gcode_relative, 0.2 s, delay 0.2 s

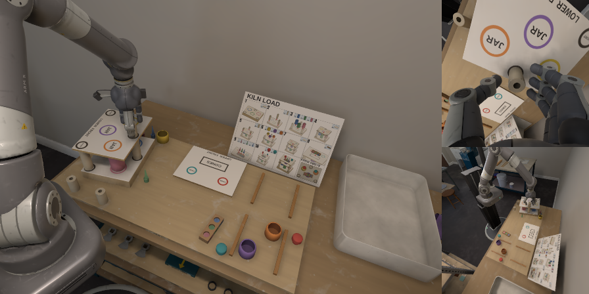R 491 291 1047, 2 4 -100, 59 81 4, 56, tips 0 -41 176, 30 38 178, 0 39 178, -30 37 178. Base. Camera 56 -460 1711, 59 44 -67, 66 -75 8

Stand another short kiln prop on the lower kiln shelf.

G91 G1 X-14.6 Y-5.3 Z35.8 A-0.2 B-0.1 C3.4 S65.4
